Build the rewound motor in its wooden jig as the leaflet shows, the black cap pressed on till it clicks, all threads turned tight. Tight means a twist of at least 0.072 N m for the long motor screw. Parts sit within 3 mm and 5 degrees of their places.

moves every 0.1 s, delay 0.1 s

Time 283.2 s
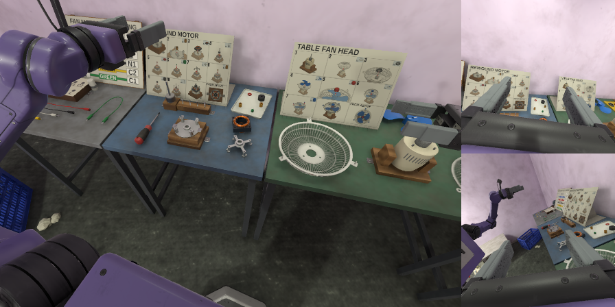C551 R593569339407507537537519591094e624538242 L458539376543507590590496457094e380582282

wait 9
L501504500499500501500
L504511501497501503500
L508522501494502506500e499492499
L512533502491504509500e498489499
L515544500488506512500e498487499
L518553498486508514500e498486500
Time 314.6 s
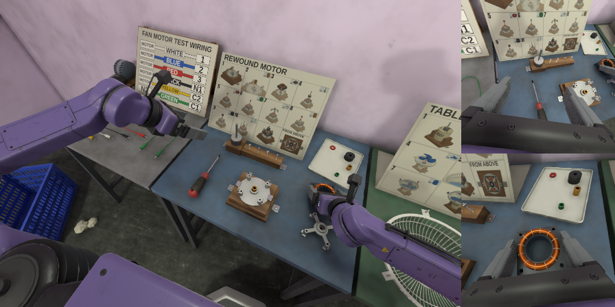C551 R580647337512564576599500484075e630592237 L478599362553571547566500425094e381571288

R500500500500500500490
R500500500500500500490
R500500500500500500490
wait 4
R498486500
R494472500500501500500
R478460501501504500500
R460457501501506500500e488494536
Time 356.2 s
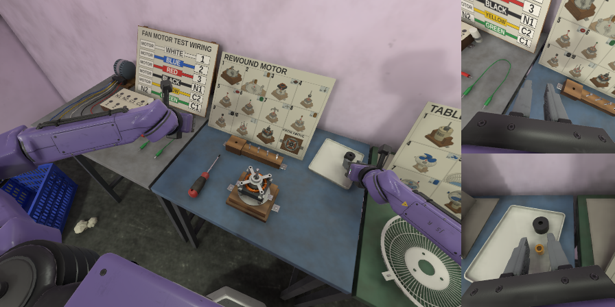C551 R613648366515559579598500482033e627594244 L470610379513567573598500482024e388570301

R500500500500500500467
hold
hold
hold
hold
hold
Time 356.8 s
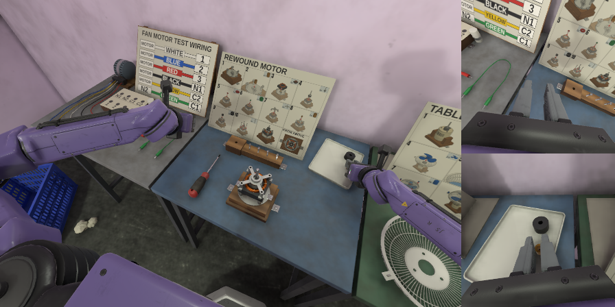C551 R613648366515559579598500482015e627594244 L470610379513567573598500482024e388570301

R497486499e502497497
R492472497500499500500e505491494
R475464490500497500500
R458465483500494500500
R442470477500493500500
R437473475500492500500
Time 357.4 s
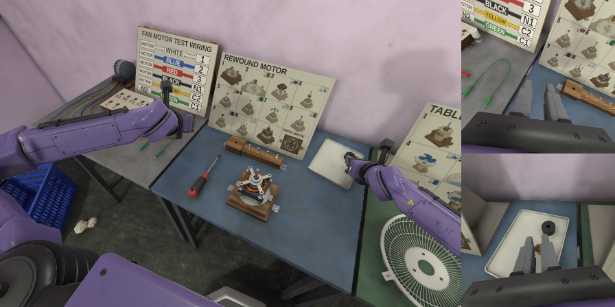C551 R606639363512559580599500485015e629591242 L470610379513567573598500482024e388570301

R435474474500492500500
R435474474500492500500
R434474473500492500500e498497508
R434474474500492500500
R434474474500491500500
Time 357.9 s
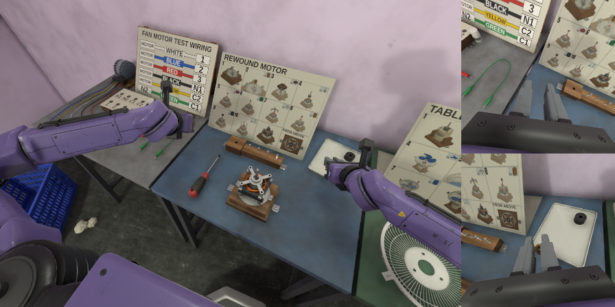C551 R580628352504559581600500496015e630588242 L470610379513567573598500482024e388570301

R434474474500491500500
R434475473499492500500
R435474473499492500500
R435474473499492500500
R436475474500492500500e478492536
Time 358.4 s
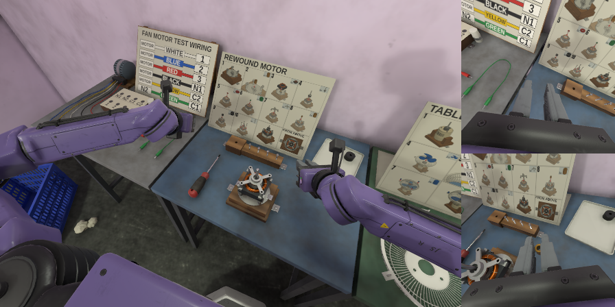C551 R553616341494559581600500507015e626585251 L470610379513567573598500482024e388570301

R440476475500492500500
R447479478500493500500
R462485484
R475490490500497501500
R485494494500498501500
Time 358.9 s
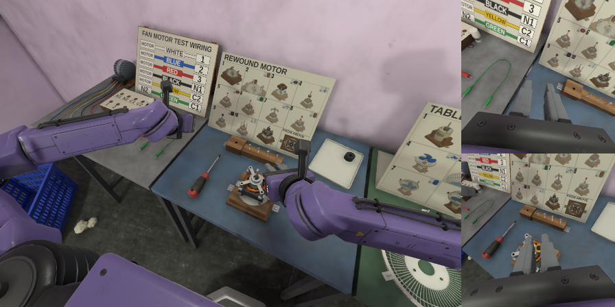C551 R530607331486559580598499518015e618581265 L470610379513567573598500482024e388570301

R490495496
R494497497500499500500
hold
hold
hold
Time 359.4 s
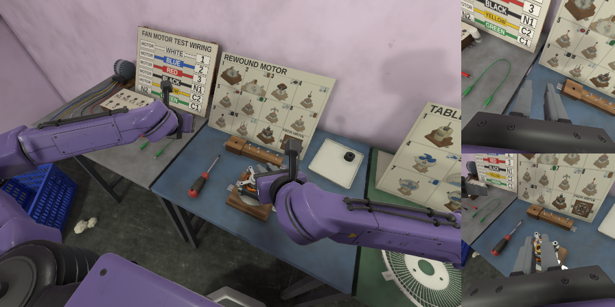C551 R525606330484559579598500519015e615580268 L470610379513567573598500482024e388570301

R500500500
hold
R498500504
R496501512
R494501518
R493501520
R494501516
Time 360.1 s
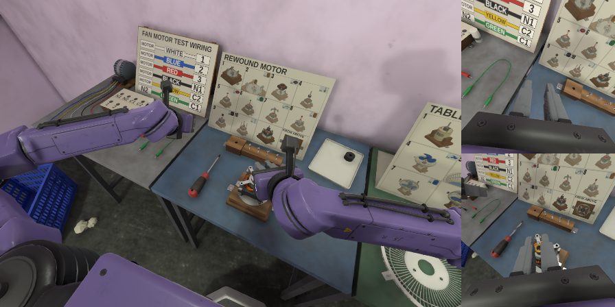C551 R524606333485559579598500519015e614580269 L470610379513567573598500482024e388570301

R496502509
R499504503
R500505500
R501505500
R500505500
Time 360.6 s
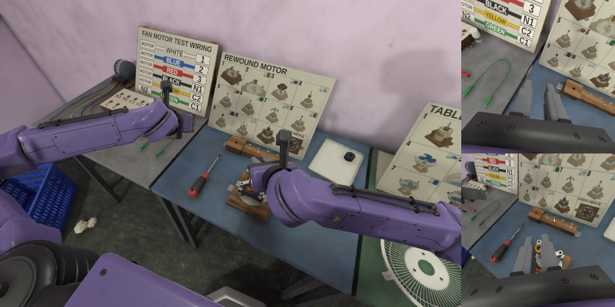C551 R522607337484559579598500519015e612581271 L470610379513567573598500482024e388570301

R500505500
hold
hold
hold
R500509500
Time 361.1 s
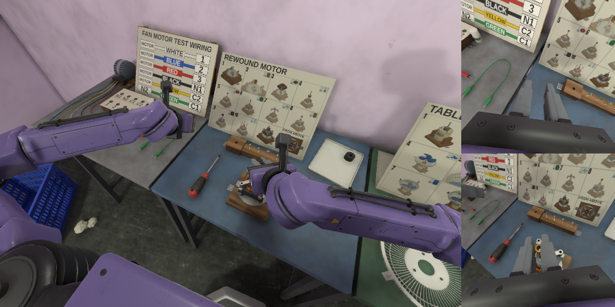C551 R522609337484559579598500519015e612582271 L470610379513567573598500482024e388570301

R500517500
R500523500
R500522500
R500516500
R500511499
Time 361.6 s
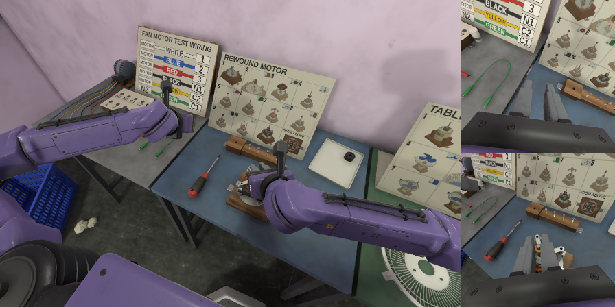C551 R522616337484559579598500519015e611585270 L470610379513567573598500482024e388570301

R500507500
R500506500
hold
hold
hold
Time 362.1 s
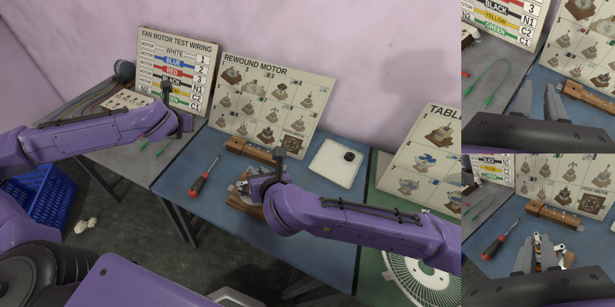C551 R522619337484559579598500519015e611587269 L470610379513567573598500482024e388570301

R500500499
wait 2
R500502500
R500504500
R500506500
R500506500500500500513
hold
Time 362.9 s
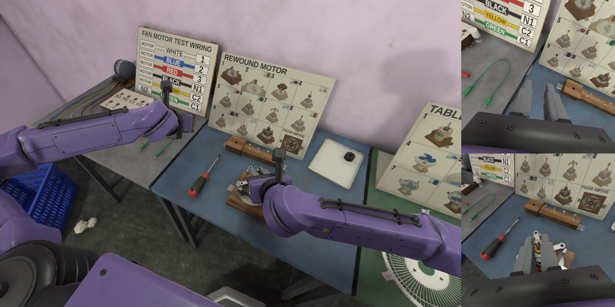C551 R522620337484559579598500519015e611588269 L470610379513567573598500482024e388570301

hold
hold
R500498498e500503499
R502490492
R505480484
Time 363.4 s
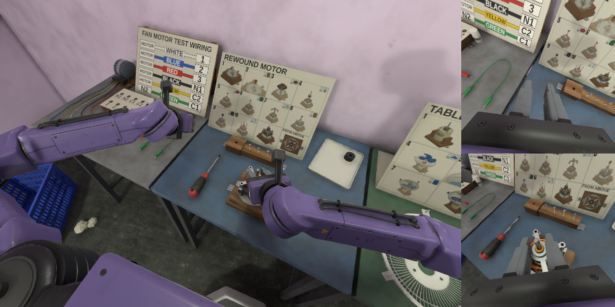C551 R522621336484559579598500519028e611588269 L470610379513567573598500482024e388570301

R516477481500501500500
R529482484500503500505
R545494497500505500500
R556505511500507500506
R563513520500507500500
